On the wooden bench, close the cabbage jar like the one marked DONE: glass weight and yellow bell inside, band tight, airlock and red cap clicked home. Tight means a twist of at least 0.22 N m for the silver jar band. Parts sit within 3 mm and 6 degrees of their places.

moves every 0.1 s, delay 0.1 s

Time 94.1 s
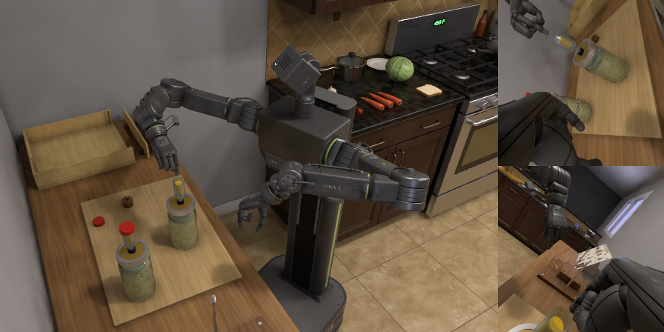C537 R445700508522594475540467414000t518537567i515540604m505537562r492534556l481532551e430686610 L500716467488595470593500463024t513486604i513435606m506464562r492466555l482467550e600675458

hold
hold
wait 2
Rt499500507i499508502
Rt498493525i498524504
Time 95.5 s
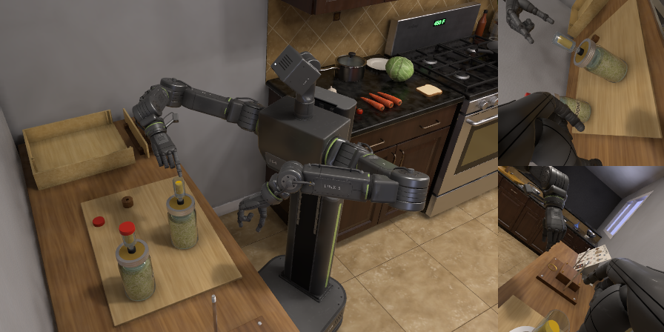C537 R445699509522594475540468414059t513490603i513589604m505537562r492534556l482533551e430685610 L500716467488595470593500463024t513486604i513435606m506464562r492466555l482467550e600675458

hold
R493502503500501501500t499503501i500496501
R484505505501503503500t499509501i500490501
R471511509502506505500i500491501e501501507
R461516512503509507500i500493500
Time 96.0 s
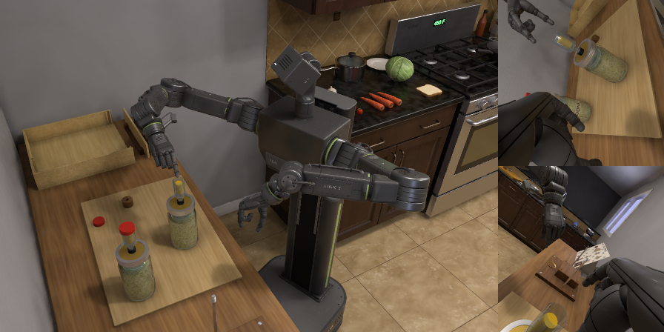C537 R442700509520595475539469413051t512496604i513582605m505537562r492534556l482533551e430686610 L500716467488595470593500463024t513486604i513435606m506464562r492466555l482467550e600675458

R452522514504511509500t500505500i500494500
R447526515505512510500t500505500
R446530515505512511500t500506501i500494501r500500499l500500499
R445532515505513511500t500502500i500499500
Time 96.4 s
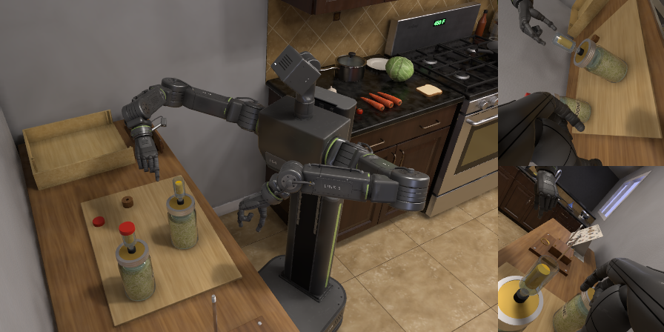C537 R426707514509597477531476408040t512502604i513575605m505537562r492534556l482533551e430687614 L500716467488595470593500463024t513486604i513435606m506464562r492466555l482467550e600675458

R446534515505513511500t500501500e500506505
R447535514505513511500i500502500e500505503
R448536514505513511500e500504502
R449537514505513511500
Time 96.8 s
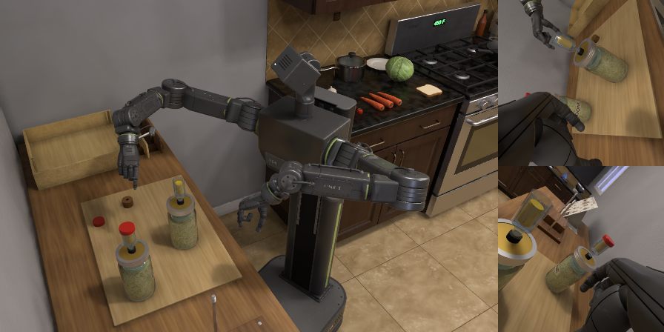C537 R407718518495598483520484403038t512504605i513574605m505537562r492534555l482533550e430690616 L500716467488595470593500463024t513486604i513435606m506464562r492466555l482467550e600675458

R450539514505513511500
R450541513505512512500
R452543513505512512500
R453545512506513512500
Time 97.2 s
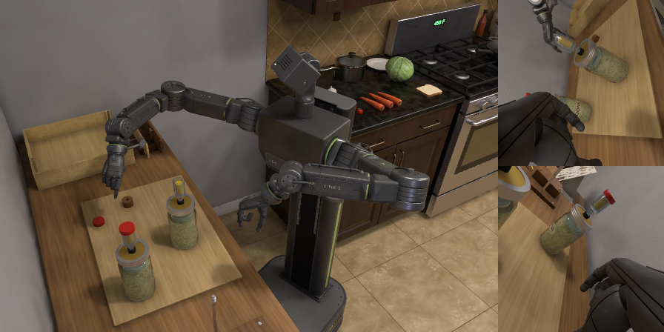C537 R390731523481598490508491401038t512504605i513575605m505537562r492534555l482533550e430692616 L500716467488595470593500463024t513486604i513435606m506464562r492466555l482467550e600675458

R456547511505513511500
R459549510505513511500
R466549509505512511500e496509485
R474547507504510510500e496507484
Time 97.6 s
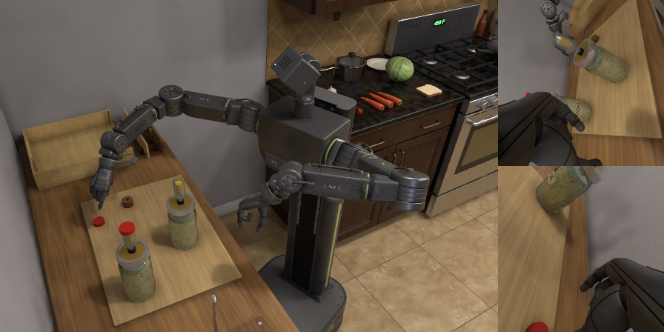C537 R375747527470595500494498400038t512504605i513575605m505537562r492534555l482533550e429696613 L500716467488595470593500463024t513486604i513435606m506464562r492466555l482467550e600675458

R483539504503507507500
R492529502
R497517501
R500508501500501502500
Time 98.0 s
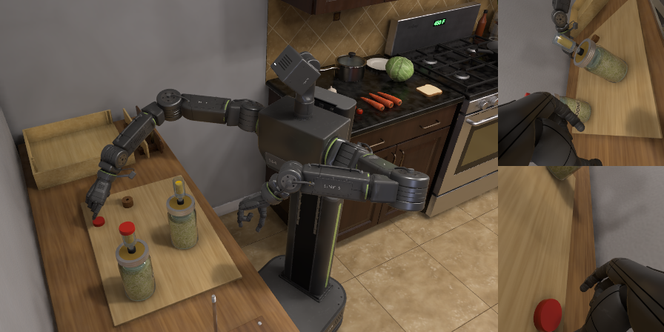C537 R369759529463593505487500401038t512504605i513575605m505537562r492534555l482533550e428698609 L500716467488595470593500463024t513486604i513435606m506464562r492466555l482467550e600675458

hold
hold
hold
hold
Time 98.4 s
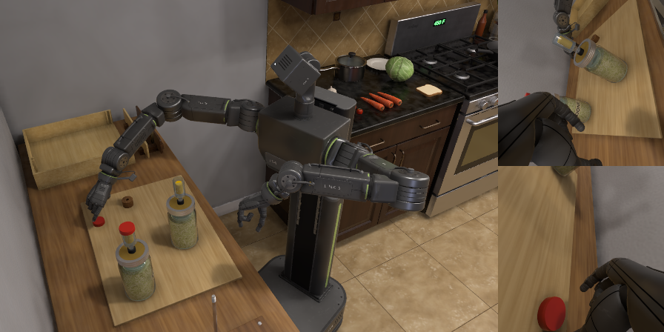C537 R369761529462592506486500401038t512504605i513575605m505537562r492534555l482533550e428699609 L500716467488595470593500463024t513486604i513435606m506464562r492466555l482467550e600675458

R500505500
R499512500
R498519500
R498523500
R498523500
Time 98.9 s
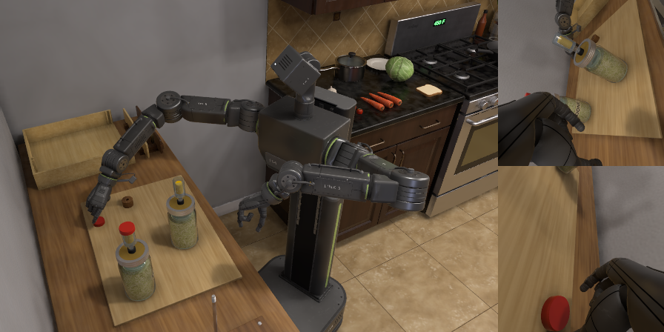C537 R368764529462592505486500401038t512504605i513575605m505537562r492534555l482533550e427700608 L500716467488595470593500463024t513486604i513435606m506464562r492466555l482467550e600675458

R498518501
R499511500
hold
hold
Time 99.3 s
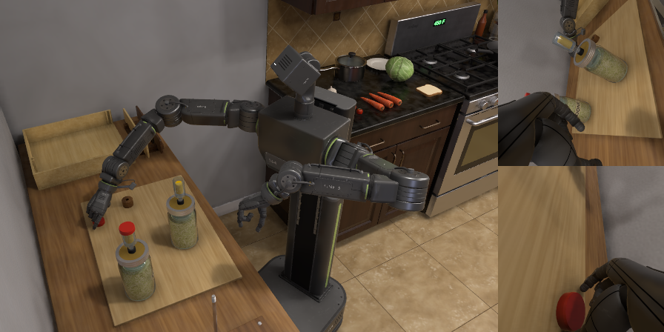C537 R367770529462592506486500401038t512504605i513575605m505537562r492534555l482533550e427703606 L500716467488595470593500463024t513486604i513435606m506464562r492466555l482467550e600675458

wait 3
Rt500502500i500498500
Rt500508500i500492500
Rt500511500i500488500
Rt500511500i500488500
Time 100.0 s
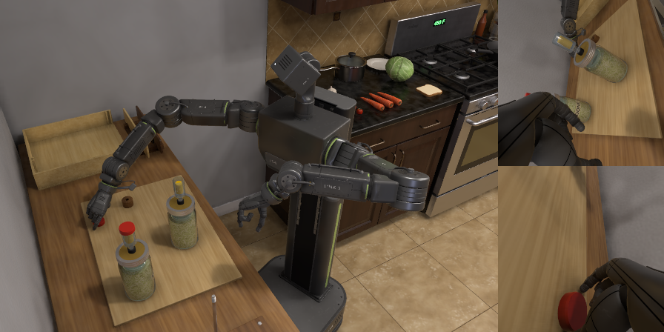C537 R367771529462592505486500401036t512506605i513573605m505537562r492534555l482533550e427703605 L500716467488595470593500463024t513486604i513435606m506464562r492466555l482467550e600675458

Rt500510500i500495500
Rt501500500
Rt501501499i501494499
Rt501505499i501489498m500500498r500500498l500500498
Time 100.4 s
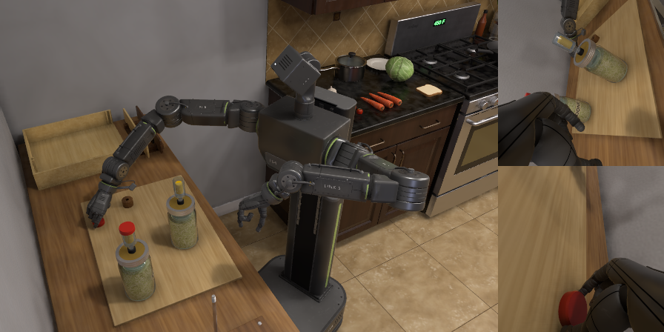C537 R367771529462592505486500401024t512514605i512565606m505537562r492534555l482533550e427703605 L500716467488595470593500463024t513486604i513435606m506464562r492466555l482467550e600675458

R501498501t501510499i501487498m500500497
R502490501i501489498r500500497l501500498
R502479501t501514498i501488498m500500497l501501498
R507466499500498500500t501510499i501492499m500500497r500500498
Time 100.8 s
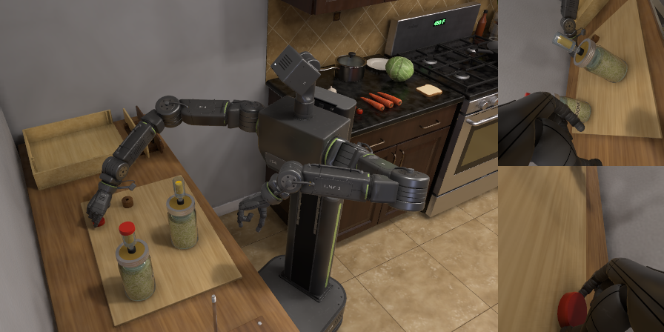C537 R367770529462592506486500401024t512513605i512562605m505537560r492534553l482533548e427703606 L500716467488595470593500463024t513486604i513435606m506464562r492466555l482467550e600675458

R513456497500496500500t501506499i501495499r500500498l500500498
R523448495500493500500t500506499m500500497r500500498l500500498e503482514
R532444493500491500500i501494499r500501498e504479515
R539442492500490500500t500508499i501492499l500501499
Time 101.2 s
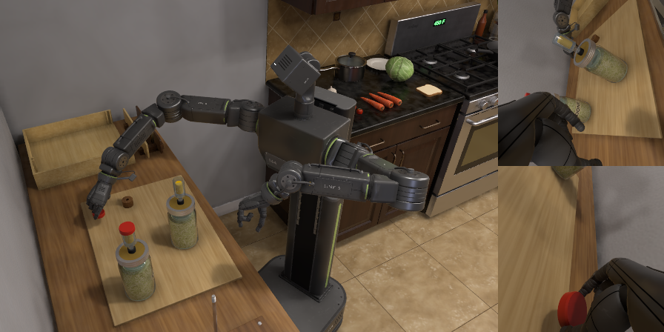C537 R370758528462592504490500401024t512513604i513563605m505537557r492534551l482533546e428699610 L500716467488595470593500463024t513486604i513435606m506464562r492466555l482467550e600675458

R544443491500490500500t501509499i501491499m500501499l500501499
R547444490500490500500t501511499i501490499m500501499r499501498
R549445489500489499500t501512498i501489498m500501498l500501499
R550446489500489499500t501513498i501487498
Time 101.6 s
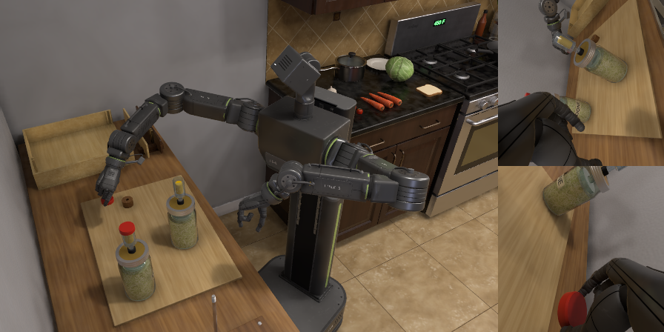C537 R383740525461592500501500400024t512513604i513562605m505537555r492535549l482535544e430693615 L500716467488595470593500463024t513486604i513435606m506464562r492466555l482467550e600675458

R551448489500489499500r500501499l500500499
R553449488501489500500e503481498
R554451488501489500500e503479495
R556452487500489500500e503478492
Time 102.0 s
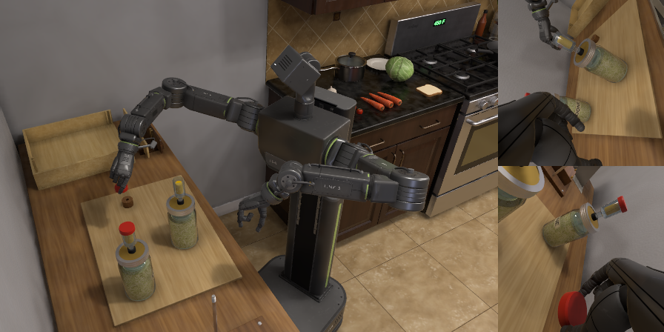C537 R399723520462592495512500401024t512514604i512562606m505538553r491536547l482535543e431688617 L500716467488595470593500463024t513486604i513435606m506464562r492466555l482467550e600675458

R557454487500489499500e503479490
R558456486500489499500e503479487
R559459486500489499500e504477484
R561463486500489500500
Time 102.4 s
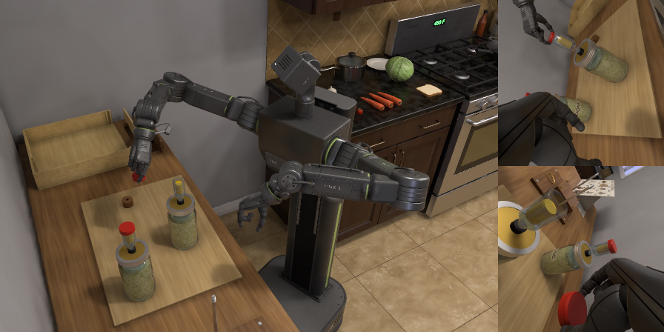C537 R416708516463592491524500403023t512514604i512562606m505538553r492536547l482535543e432681614 L500716467488595470593500463024t513486604i513435606m506464562r492466555l482467550e600675458

R563469486500489500500
R561483487500490500500
R555497488500491499500
R540510491500493499500
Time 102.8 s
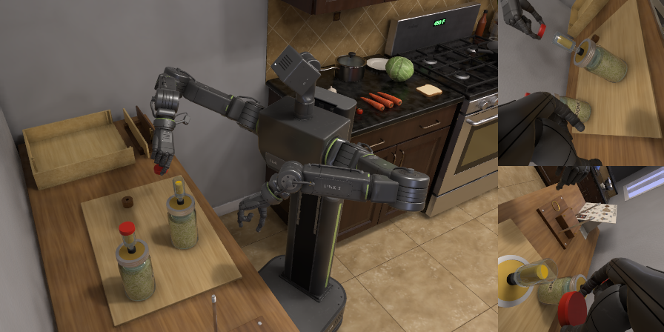C537 R436698511464592487536500407023t512514604i512562606m505538553r492536547l482535543e433675609 L500716467488595470593500463024t513486604i513435606m506464562r492466555l482467550e600675458

R524516495500495499500
R511513498
Rt500508499i501491498
Rt500505500i501494499m500500501
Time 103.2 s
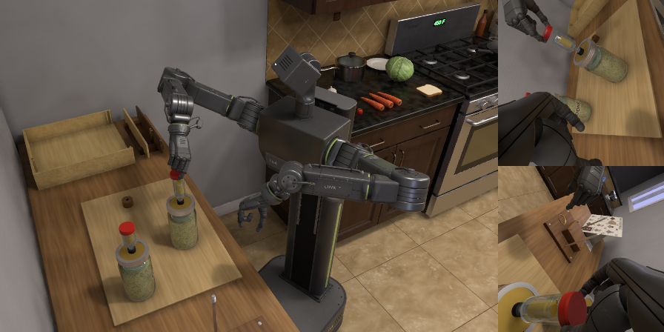C537 R446702508465592485541500409023t512514604i512562606m505538553r492536547l482535543e433674606 L500716466488595470593500463024t513486604i513435606m506464562r492466555l482467550e600675458

Rr500499501l500500501
Rm500499502r500499502
Rt500507499m500499502l501499502
R501502501
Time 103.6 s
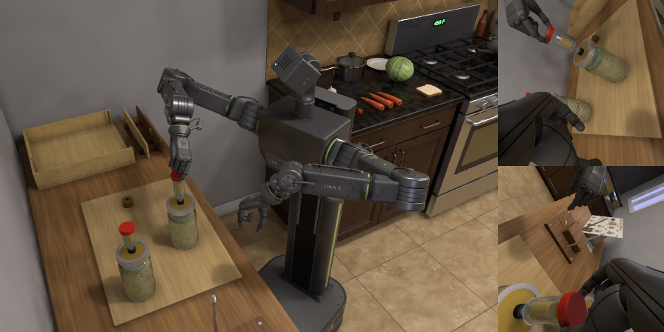C537 R446702508466593484542500409025t512512605i513562605m505538554r492535548l482535544e433674606 L500716467488595470593500463024t513486604i513435606m506464562r492466555l482467550e600675458

R501507501501500500500e501498499
R501511501502500501500
R501513501
R501511501
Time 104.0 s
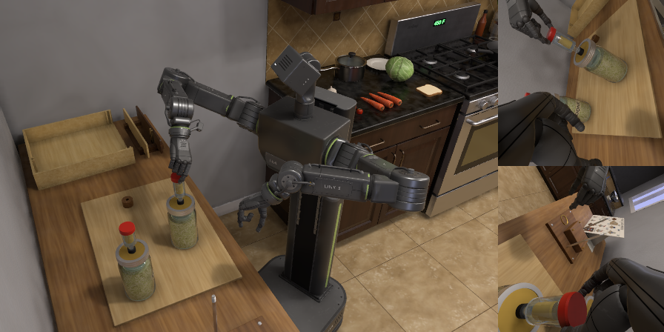C537 R446704508465593485542501409024t512513604i513562605m505537556r492535549l482534545e433674606 L500716467488595470593500463024t513486604i513435606m506464562r492466555l482467550e600675458

R501507501500500500500
hold
hold
hold
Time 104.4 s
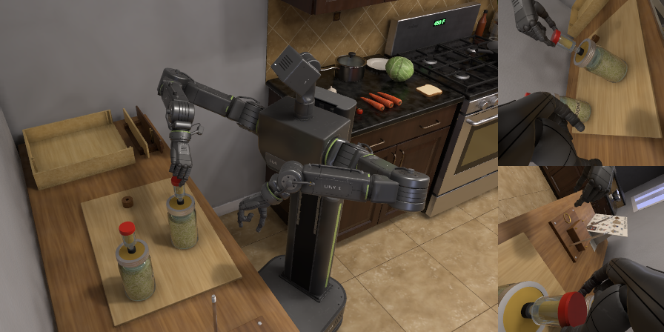C537 R446707508465593486542502409024t512513604i513563605m505537556r492535549l482534545e433675606 L500716467488595470593500463024t513486604i513435606m506464562r492466555l482467550e600675458

Rt501503500i500497500
Rt501500500i500499500
Rt500499500i500501500
Rt500498500i500502500
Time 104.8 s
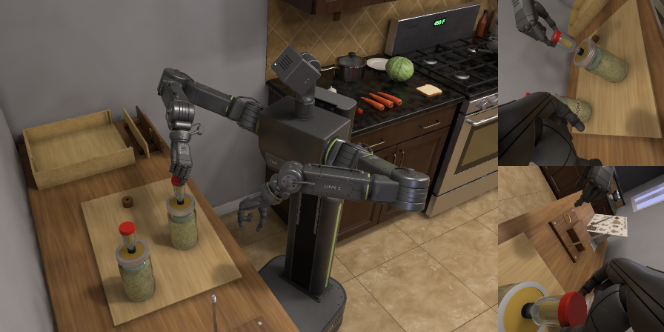C537 R446707508465593486542502409025t512512605i513563606m505537556r492535549l482534545e433675606 L500716467488595470593500463024t513486604i513435606m506464562r492466555l482467550e600675458

Rt500498500
Rt500497500i500503500
Rt500495500i500507500m500500503r500500502l500500501
Rt500497500m500500505r500499504
Rm500500505r500499504
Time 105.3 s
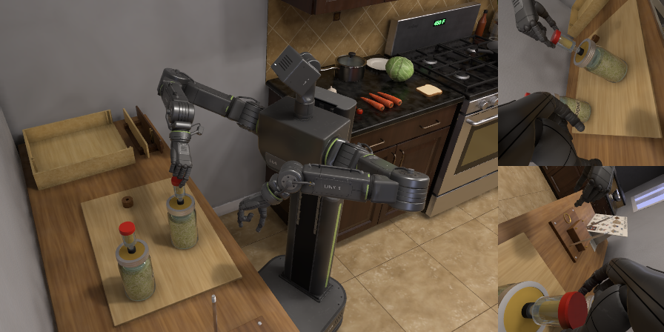C537 R446707508465593486542502409030t512509605i513567606m505537556r492535550l482534545e433675606 L500716467488595470593500463024t513486604i513435606m506464562r492466555l482467550e600675458

Rt501500500m500500504r500499504l500500501
R501495501r500500502l500500501
R501488501500500499500r500500502l500500501
R500484501499499494500l500500501
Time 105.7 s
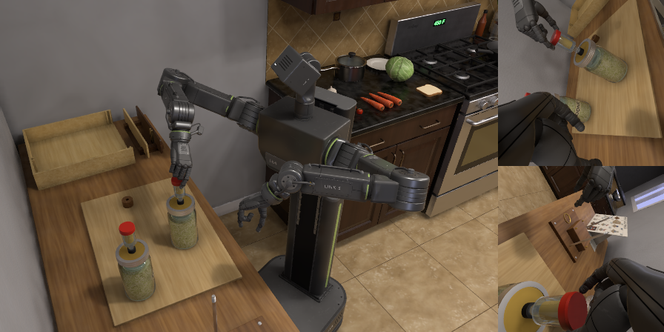C537 R446707508465593486542502409034t512507605i513571606m505537562r492534555l482534547e433675606 L500716467488595470593500463024t513486604i513435606m506464562r492466555l482467550e600675458

R499485501498498488500l500500501
R497489502497497482500l500500501
R496492502496496478500l500500501
R495492502495496476500l500500501
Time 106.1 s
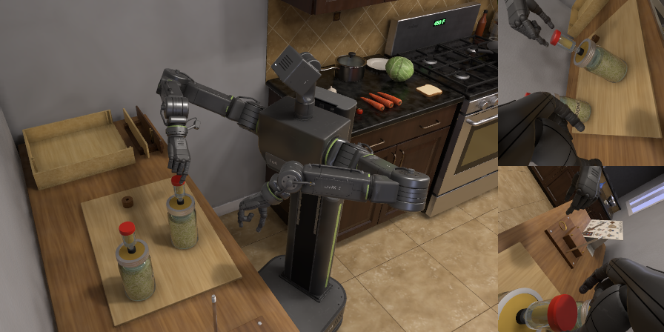C537 R446703508475596484543496410034t513507605i513572606m505537562r492534556l482534548e432676607 L500716467488595470593500463024t513486604i513435606m506464562r492466555l482467550e600675458

R495493502495496476500l501499502
R496493502495496476500
R497494502496497477500
R497495502497497480500
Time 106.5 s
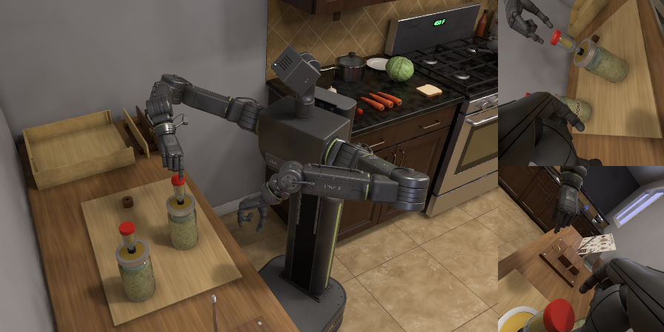C537 R445700508502598478544479413034t513507605i513572606m505537562r492534556l482533550e430682609 L500716467488595470593500463024t513486604i513435606m506464562r492466555l482467550e600675458

R498496501497498485500e498507500
R499497501498498490500
hold
hold
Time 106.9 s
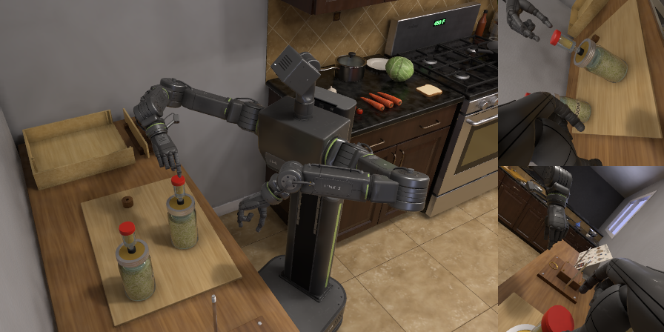C537 R445699508521595475541468415034t513507605i513572606m505537562r492534556l482533550e430685609 L500716467488595470593500463024t513486604i513435606m506464562r492466555l482467550e600675458

hold
hold
hold
Rt513505501i501508499m500500505r500500501
Rt536526495i503525494m498509527r500498512l500499503
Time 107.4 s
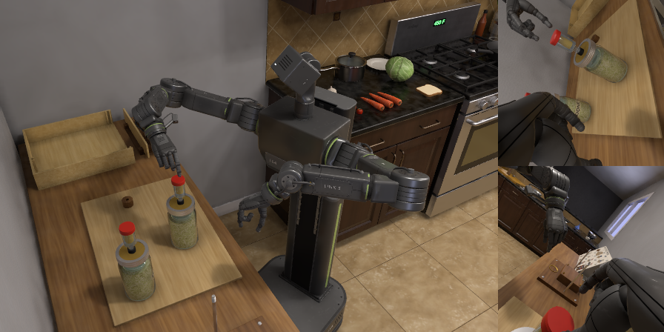C537 R445699508523594475541467415034t513507605i513572606m505537562r492534556l482533550e430685609 L500716467488595470593500463024t513486604i513435606m506464562r492466555l482467550e600675458

Rt546546481i506539484m497545543r497520539l497506524
Rt532561466i507538479m498582525r493562540l489533537
Rt503559461i507523484m500583496r494588512l482563522
Rt487540472l485564499
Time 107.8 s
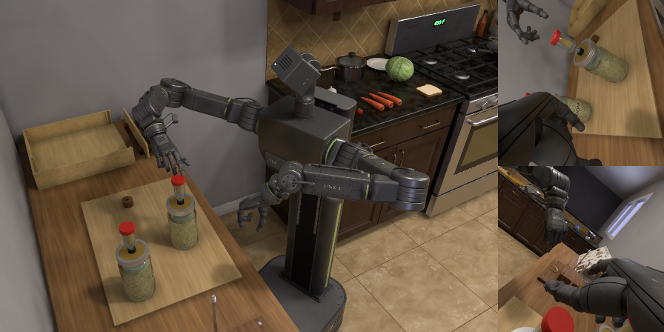C537 R445699508523594475541467415032t560547589i518608593m502576607r489551594l481538574e430685609 L500716467488595470593500463024t513486604i513435606m506464562r492466555l482467550e600675458

Rt489517489i502505495m501511493r500526488l494536490
Rt494502501i498494506m500494505r500503497l499513491
Rt497488509i493470520m499461517r501478512l501497502
Rt489477511i492441524m500426500r503443509l506468511
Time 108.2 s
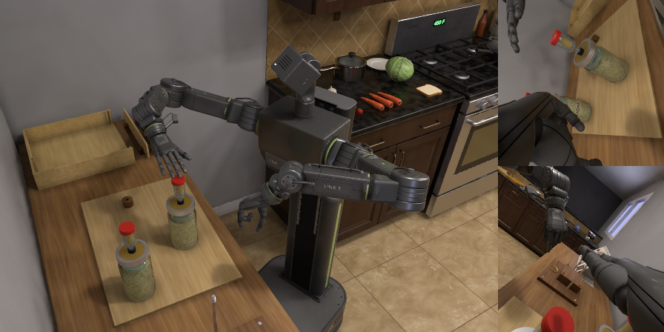C537 R445699508523594475541467415023t551585564i522618584m503622592r486615588l465598577e430685609 L500716467488595470593500463024t513486604i513435606m506464562r492466555l482467550e600675458

Rt480466507i495432514m502425472r506423480l513439496
Rt473464496i499452503m503451460r505441459l514441473
Rt479473495i501477498r503473462l505465466
Rt488486495i501492498l503491478
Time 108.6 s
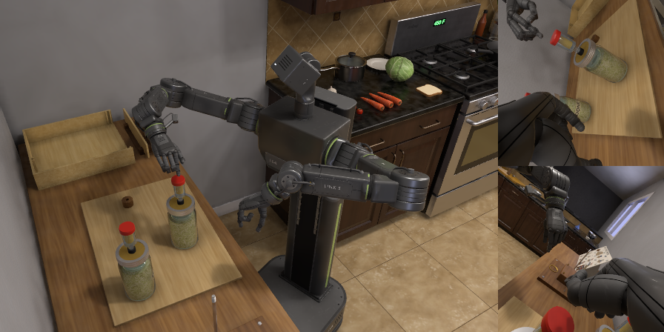C537 R445699508523594475541467415000t532554573i514550607m505540576r491538576l477541575e430685609 L500716467488595470593500463024t513486604i513435606m506464562r492466555l482467550e600675458

Rt495495498i500497499m500499495r500499494l503500493
R501500501t499498498i500496499m500500496r500500496l502500496
R501505501t499499499l502501497
R501510501t499499499
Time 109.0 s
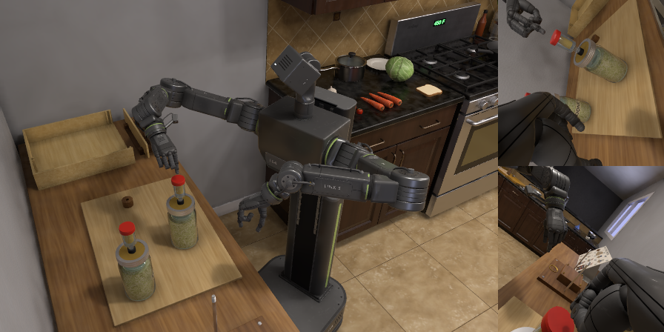C537 R445699508523594475541467415000t520538569i514542605m505537564r491533557l481532553e430685609 L500716467488595470593500463024t513486604i513435606m506464562r492466555l482467550e600675458

R501512501
R501512501t499499499
R501511501
R501510501t499500500
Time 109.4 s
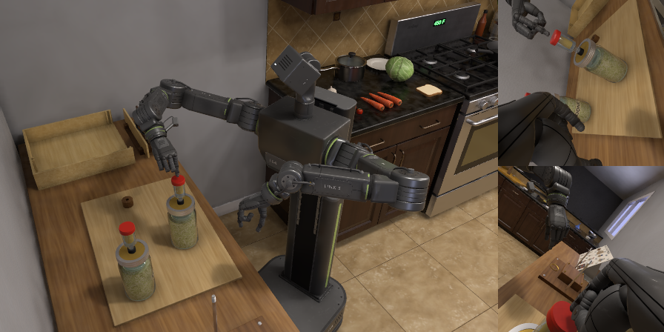C537 R445702508523594475541467415000t519537568i514541605m505537562r491533556l482533550e429687610 L500716467488595470593500463024t513486604i513435606m506464562r492466555l482467550e600675458

R501508500t499500500
R501507500
R501509500i500499500
R501511500
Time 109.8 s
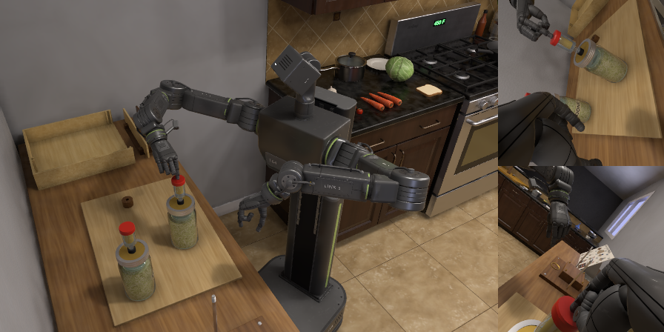C537 R445705508523594474541467415000t518537568i514541605m505537562r491533556l482533550e429688610 L500716467488595470593500463024t513486604i513435606m506464562r492466555l482467550e600675458

R501512500
R500514500i501496499
R500514500i501495499
R501515500i501496499
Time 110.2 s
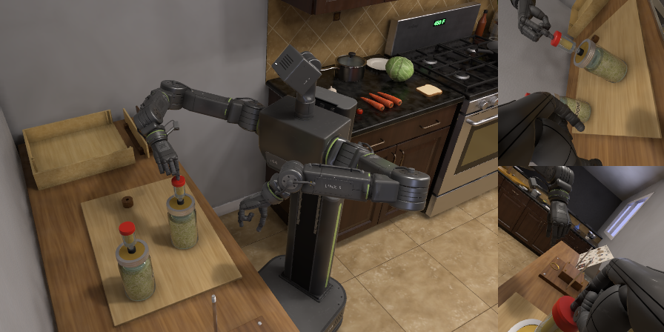C537 R445705508523594473541466415000t518537568i514542605m505537562r491533556l482533550e429689610 L501716467488595470593500463024t513486604i513435606m506464562r492466555l482467550e600675458

Ri501495498
Ri501494498
Ri501494498
R501515499i501494498
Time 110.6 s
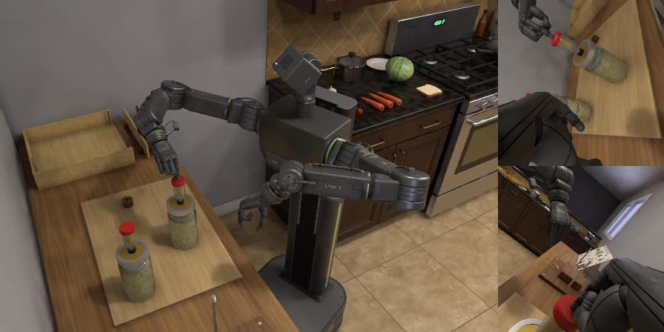C537 R445705509523593473541465416000t518537568i514542605m505537562r491533556l482533550e429689611 L501716467488595470593500463024t513486604i513435606m506464562r492466555l482467550e600675458

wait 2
R501512500
R501509500
R501506500
R501503500
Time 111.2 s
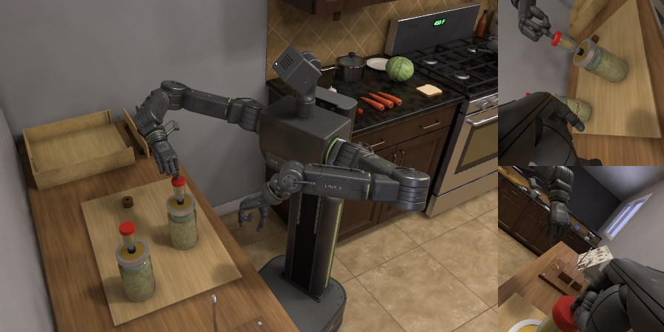C537 R445705508523594473541466415000t518537567i514541605m505537562r491533556l482533550e429689610 L501716467488595470593500463024t513486604i513435606m506464562r492466555l482467550e600675458

R501501500i501495498
R501499501
R501497501i501496498
R501495502i501496498
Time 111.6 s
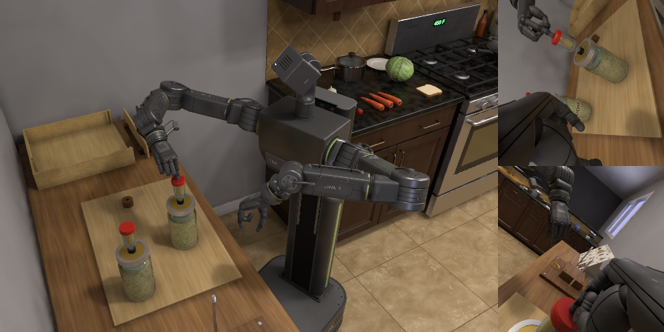C537 R445705508523594475541467415000t517537568i515537604m505537562r491533556l482533550e429689610 L500716466488595470593500463024t513486604i513435606m506464562r492466555l482467550e600675458

R501491502500501502500
R502489501501501505500i499500500
R504489500502502510500i499502501e503485497
R505491500503503516500
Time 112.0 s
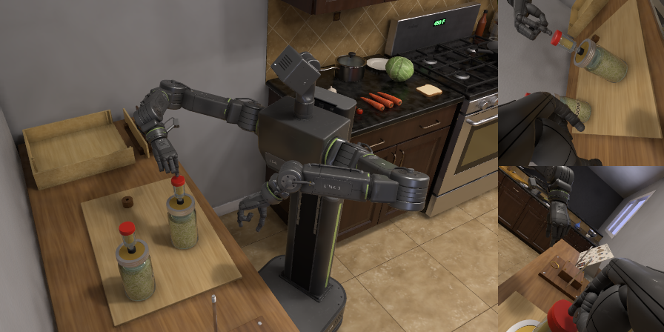C537 R445703508520595475541469415000t517536568i515536603m505537562r491533556l482533550e429687610 L500716467488595470593500463024t513486604i513435606m506464562r492466555l482467550e600675458

R506493500503503520500
R506494500504503523500i500502501
R506495500504504524500
R506495500504504524500
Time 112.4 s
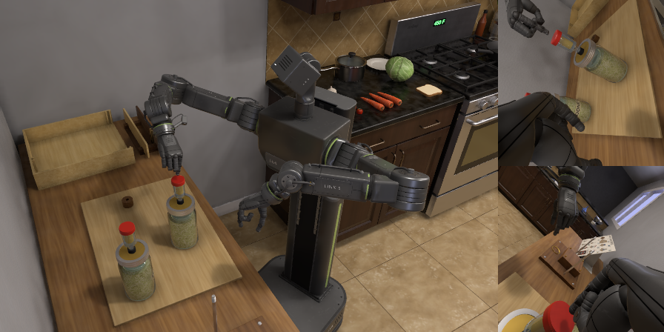C537 R446701508498598479544482412000t518537567i515539604m505537562r491533556l482533550e431682609 L500716467488595470593500463024t513486604i513435606m506464562r492466555l482467550e600675458

R505495500504504523500i500501500
R504495500503503521500
R504496500502503517500
R503497500502502512500
